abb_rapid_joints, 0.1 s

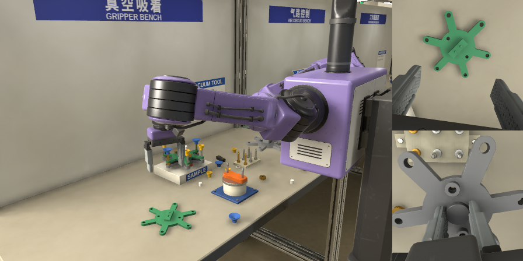R joints 131 64 32 121 -63 -77 60, 423 -299 127, 0 -1 -100, 14 -99 1, 31. L joints 127 67 50 116 -52 -94 48, 450 299 197, 0 0 -100, 40 92 0, 94. Torso joints 835. Base. Camera -254 926 585, 64 -71 -29, -75 -67 -3
T_ROB_R: MoveAbsJ [131.1,64.1,32.5,120.9,-63.3,-77.1,60.5], vmax, fine, tool0;
T_ROB_R: g_MoveTo 31.1;
T_ROB_L: MoveAbsJ [126.5,66.7,49.8,116.0,-51.9,-94.4,48.2], vmax, fine, tool0;
T_ROB_L: g_MoveTo 94.0;
Set_torso [834.7];
Set_base [0.0,0.0,0.0];

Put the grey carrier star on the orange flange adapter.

T_ROB_R: MoveAbsJ [129.1,51.7,37.3,123.6,-59.8,-72.3,72.5], vmax, fine, tool0;
T_ROB_R: g_MoveTo 21.1;
T_ROB_L: MoveAbsJ [126.5,66.9,49.8,116.0,-52.0,-94.3,48.1], vmax, fine, tool0;
Set_base [0.1,0.0,0.0];
